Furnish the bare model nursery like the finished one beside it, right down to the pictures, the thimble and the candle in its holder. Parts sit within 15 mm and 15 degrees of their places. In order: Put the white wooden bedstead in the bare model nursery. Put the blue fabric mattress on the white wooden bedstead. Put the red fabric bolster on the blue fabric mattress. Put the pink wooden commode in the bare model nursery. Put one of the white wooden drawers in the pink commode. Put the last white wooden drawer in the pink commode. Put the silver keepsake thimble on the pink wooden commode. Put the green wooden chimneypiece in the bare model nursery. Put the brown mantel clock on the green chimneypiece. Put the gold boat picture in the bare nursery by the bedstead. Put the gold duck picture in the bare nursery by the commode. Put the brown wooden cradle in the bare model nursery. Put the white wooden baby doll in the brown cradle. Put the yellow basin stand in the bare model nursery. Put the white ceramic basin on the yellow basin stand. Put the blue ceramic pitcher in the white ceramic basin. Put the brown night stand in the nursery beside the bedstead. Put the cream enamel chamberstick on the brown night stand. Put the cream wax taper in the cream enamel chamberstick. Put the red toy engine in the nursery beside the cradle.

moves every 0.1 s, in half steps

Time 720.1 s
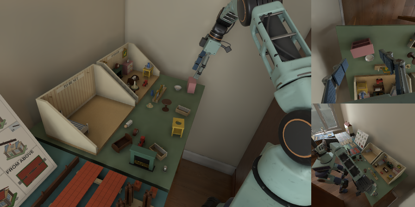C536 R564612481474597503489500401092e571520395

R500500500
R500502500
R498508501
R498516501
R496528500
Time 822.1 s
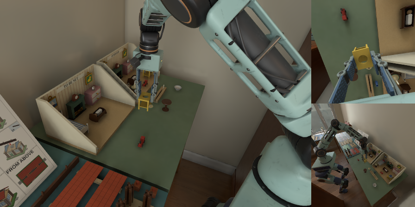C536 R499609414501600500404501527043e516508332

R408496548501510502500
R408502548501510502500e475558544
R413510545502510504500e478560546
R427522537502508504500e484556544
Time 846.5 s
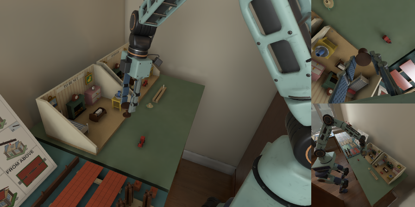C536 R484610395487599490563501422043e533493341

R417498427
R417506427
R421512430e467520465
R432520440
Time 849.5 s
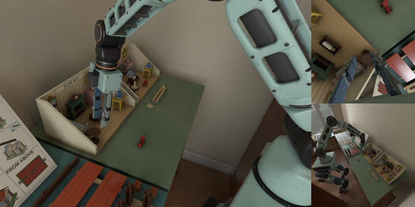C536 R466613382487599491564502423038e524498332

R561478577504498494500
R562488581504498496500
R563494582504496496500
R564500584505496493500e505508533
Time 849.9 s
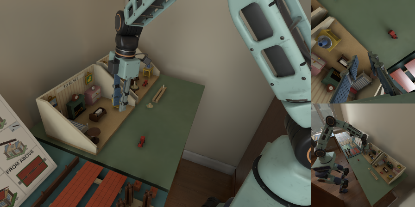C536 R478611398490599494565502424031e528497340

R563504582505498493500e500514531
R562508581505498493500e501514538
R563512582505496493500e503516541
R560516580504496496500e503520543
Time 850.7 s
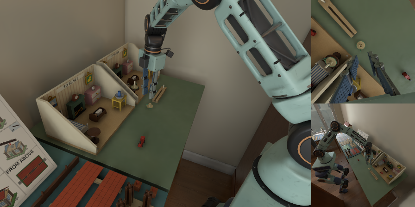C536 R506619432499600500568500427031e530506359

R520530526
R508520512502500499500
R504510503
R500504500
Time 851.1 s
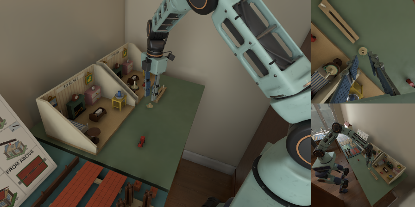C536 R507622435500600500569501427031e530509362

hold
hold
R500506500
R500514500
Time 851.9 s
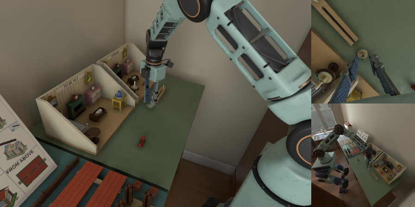C536 R507631435500600500569500427031e527513364

R501522502
R500514500
R500506500
hold
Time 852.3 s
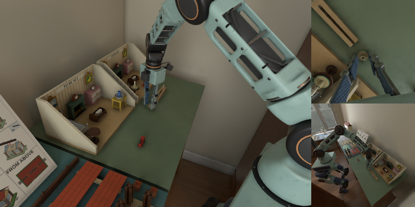C536 R507634435500600501569501427031e527514365

R500500500
R500500500500500500478
hold
hold
hold
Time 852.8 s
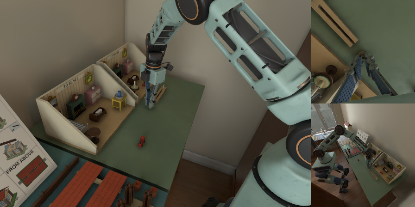C536 R507634435500600501569501427012e527514365

hold
hold
R500500500500500500497
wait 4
R499488498500502500500
R495474494500508500500
R482460478500522500500
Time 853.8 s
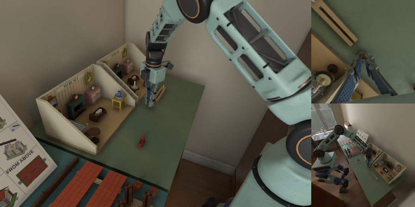C536 R507631434500600501567501425011e527513363

R468454462500538500500
R459456449500554500500
R454460443498564501500e475484436
R455466442497566499500
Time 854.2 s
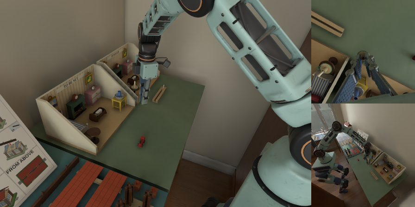C536 R499622424500600501534501406011e523508352

R454470443499568498500
R458474447500568500500
R459474449500568500500
R461476448498566501500e480502447
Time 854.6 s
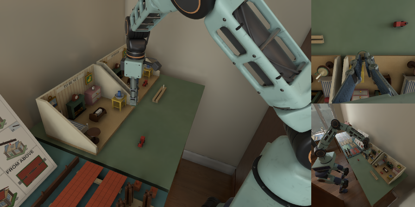C536 R489616412500600501483501401011e519506339

R459480449498566501500
R459482449499568498500
R460480451499568498500
R458482447500568500500
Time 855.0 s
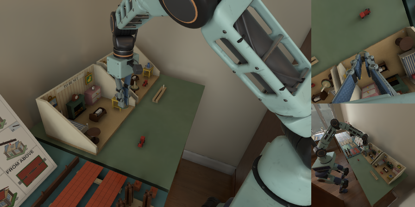C536 R480611401500600500437500422011e516507328

R458484447500568500500e486510449
R455486446498568501500e484516450
R454490443498566501500
R451494437500566500500
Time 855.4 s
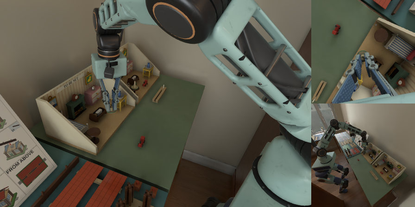C536 R470608389500600500407500462011e513510317

R450500436500564500500
R455510442500556500500
R461520453500546500500
R476524470498528501500e486526480
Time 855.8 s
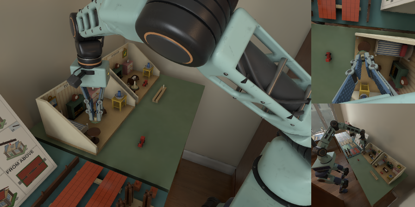C536 R460610376500600500400500504011e510515308

R491522487498514501500
R498512496
hold
R500500500
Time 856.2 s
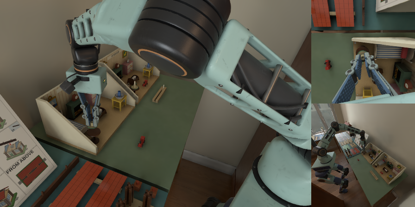C536 R459613374500600500401500510011e509517306

hold
hold
R500504500
R500510500
R501518502
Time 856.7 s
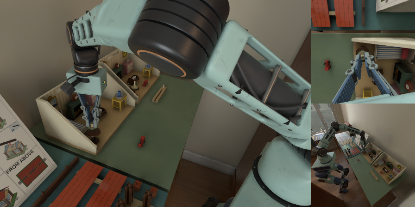C536 R459614374500600500401500510011e508518306

R503524501
R502524499
R500520500
R500514500
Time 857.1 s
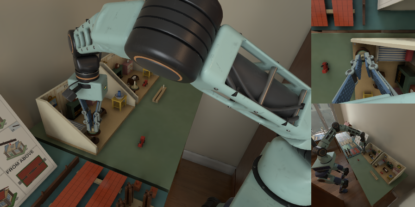C536 R459619374500600500401500510011e507519307

R500510500500500500511
hold
hold
hold
hold
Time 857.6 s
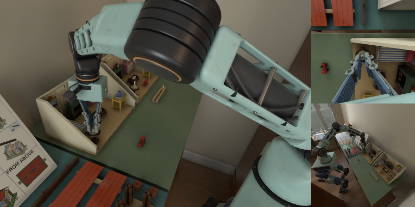C536 R460620374500600500401500510011e507520307

hold
hold
hold
hold
hold
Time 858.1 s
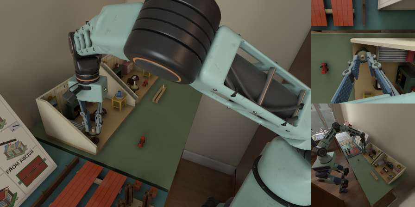C536 R459620374500600500401500510023e507520307

R500486500
R502472504
R511462517500498500500
R521462534500496500500
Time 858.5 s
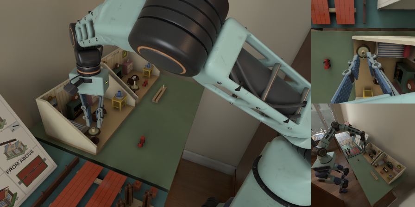C536 R461613377500600500400500509022e509517308

R536464558500494500500e509482527
R549470576503492501500e506486539
R557476588503488501500e507484550
R560482593503486501500e509486558
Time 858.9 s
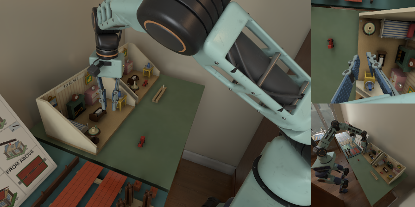C536 R472607394499600501400499502022e510513316

R559488591502486499500e508492561
R559490591502486499500e509496563
R560492593503486501500e511498564
R562496592503486501500e513500563
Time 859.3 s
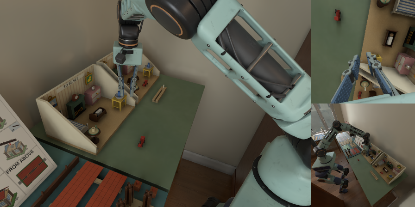C536 R485605414498600502400499491022e512512330

R561498590504484500500e514502564
R559500591504484500500e515506566
R559502591504484500500e517512570
R560504593504484500500e520516572
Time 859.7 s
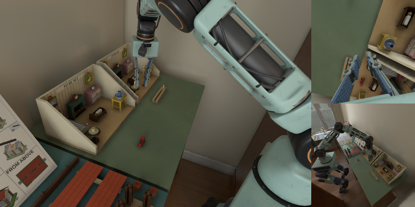C536 R498605434498600504402499478022e516514346

R560508593503486501500e523520573
R559512591503486501500e526522574
R559516591504486500500e530526574
R558520590504486500500e532534573
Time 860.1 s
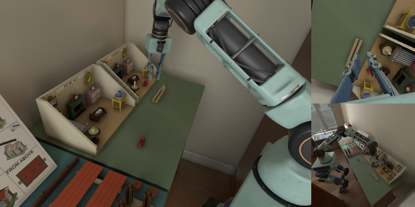C536 R511608455498600506405500468022e522519363

R557524588505488502500e534538573
R554530587505488502500
R545534573503492501500
R534536555503494501500
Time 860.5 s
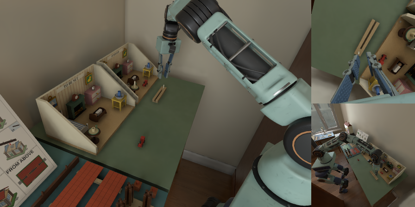C536 R522615472497600507408500461022e530529379

R519532533503496501500
R508522516
R503510505
R503504501
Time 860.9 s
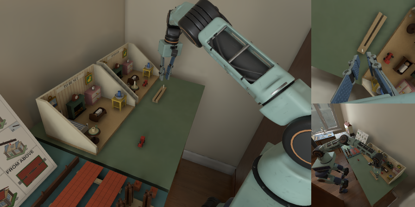C536 R524619475496600508409500460022e533533383

hold
hold
R498506501
R498516501
R500530500
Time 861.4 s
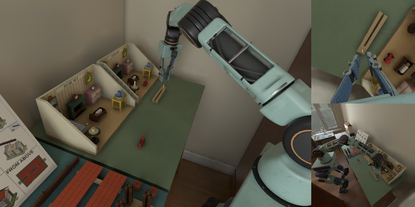C536 R524620475496600508409500460022e533534384

R500538500500498500500
R500538500
R498532501
R498522501
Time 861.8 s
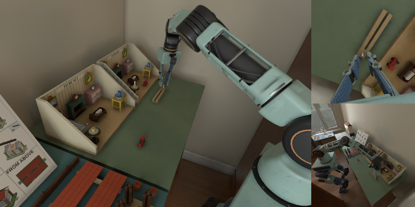C536 R524628475497600508409500459022e532537385

R498514501
R500508500
hold
hold
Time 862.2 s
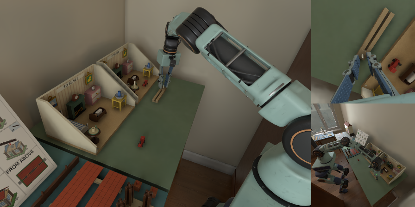C536 R524631475497600508409500459022e532538385

R500500500500500500478
hold
hold
hold
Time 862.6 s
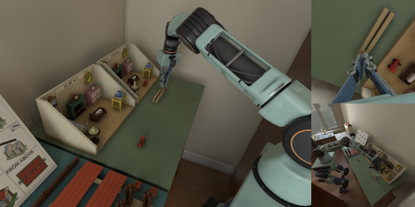C536 R524631475497600508409500459004e532538385

hold
hold
hold
hold
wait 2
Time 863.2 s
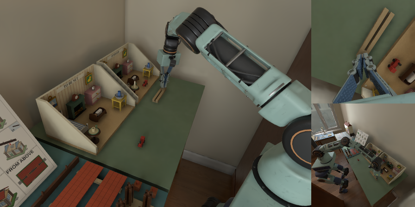C536 R524631475497600508409500459004e532538385

R500486500
R498470496
R489456483e485476479
R478450469
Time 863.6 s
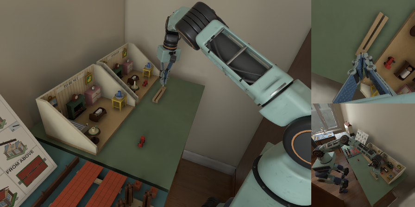C536 R523624473496600509409500459004e531535383

R464452446
R454454425
R444460414
R442464410e463454420
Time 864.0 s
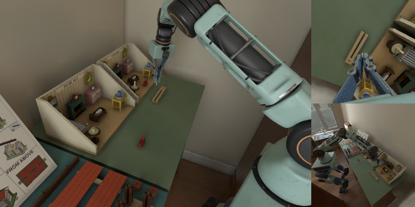C536 R512614457496600509409500459004e524522368

R442470410e466462419
R442474410e472466422
R442478410
R441480409
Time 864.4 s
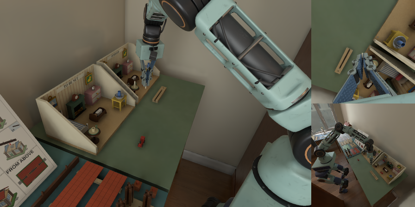C536 R499609437496600509409500459004e518514350

R441482409
R438484408e487482424
R438488408e487488424
R441490409e492488430
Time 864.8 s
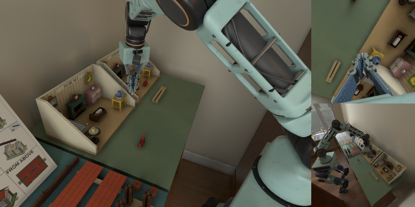C536 R486606417496600509409500459004e515509333

R441492409e495490431
R441496409
R438500408
R439500410
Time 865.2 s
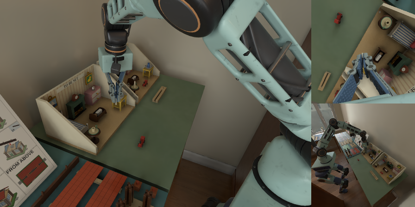C536 R473605396496600508409500459004e515507318

R441506409e495510440
R442514410
R451520424
R462524441
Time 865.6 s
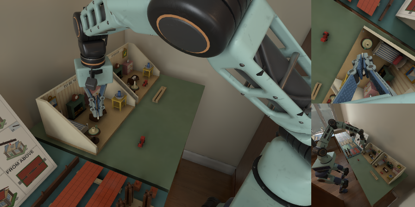C536 R462607380496600508409500459004e514510307

R478526464
R489522483
R497512495
R499502498500502500500
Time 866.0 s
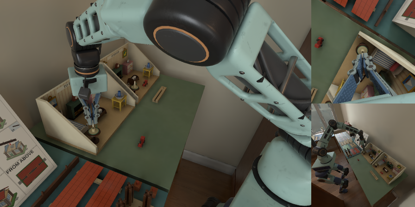C536 R459612375496600508409500459004e513512304

R500500500
hold
hold
R500504500
R500510500
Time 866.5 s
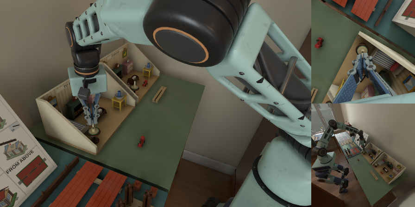C536 R459612375496600508409500460004e513512304

R500514500
R501516502
R500514500
R498512501
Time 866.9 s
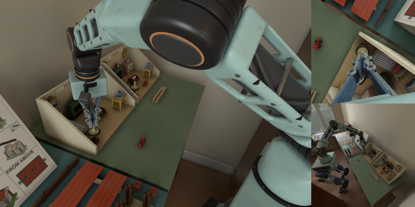C536 R459615375496600508408500460004e512513305

hold
R500502500
hold
hold
R500500500499500498510
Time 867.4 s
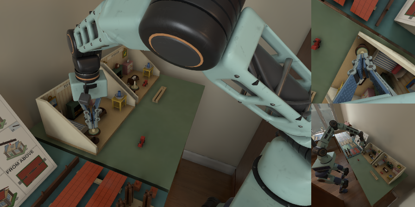C536 R459616375496600508408500460004e511513305

R500500500499500498509
R500500500500500500500
hold
R500492500
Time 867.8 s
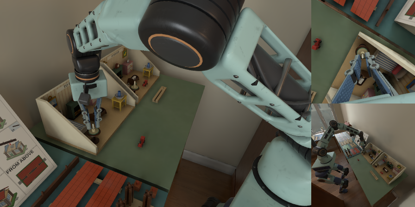C536 R459616375497600508409500460015e511514305

R500480500
R506466499500496500500e510486493
R517452498499490498500
R538456499499478498500
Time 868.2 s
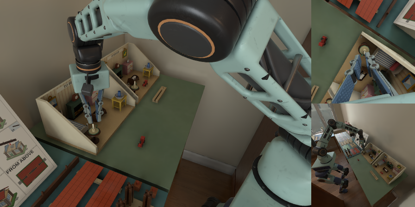C536 R461609375497600508410501456015e514510304

R564472502498466496500
R589494503497454495500
R605516504495442494500
R607534505495436494540e539456530
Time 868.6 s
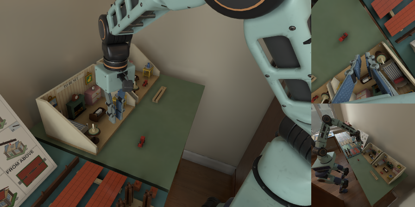C536 R479607375497600505430501429015e524498307

R607546505495436494540e532468533
R592552501495444494540e520480537
R568552502496456496538e506492535
R543546501498472496500
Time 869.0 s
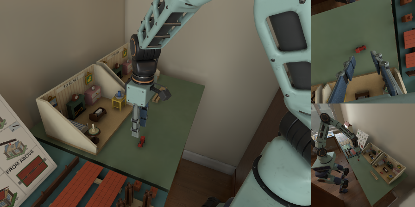C536 R498618376499600501465500406048e529493314

R521534501499486498500
R506520499500494500500
R501508502500498500500
R500502500
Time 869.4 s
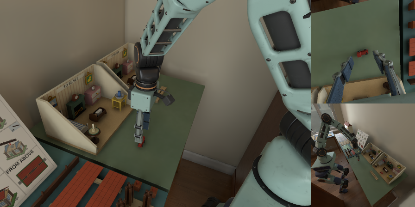C536 R501623376500600500471500404060e528494317

hold
hold
R500506500
R500516500
R500530500500502500500
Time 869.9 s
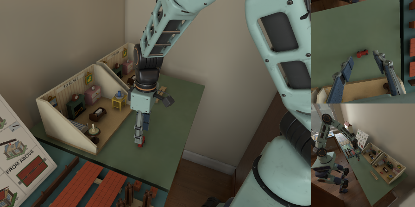C536 R501625376500600500471500404060e527494318

R500538500500504500500
R500538500
R500532500
R500522500
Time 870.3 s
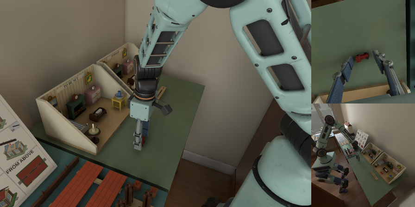C536 R501633376500600500470500405060e523498321

R500514500
R500506500
R500502500
hold
R500500500500500500478
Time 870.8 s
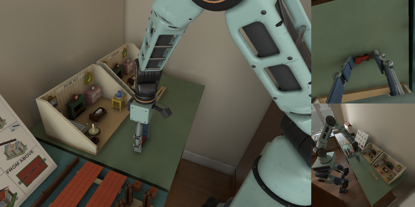C536 R501635376500600500469500405060e522499321

hold
hold
hold
hold
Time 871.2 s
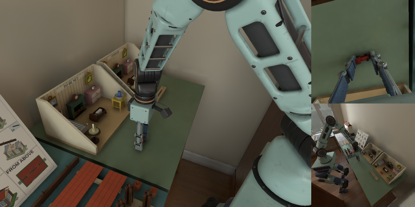C536 R501635376500600500469500405040e522499321

hold
R500500500500500500496
hold
hold
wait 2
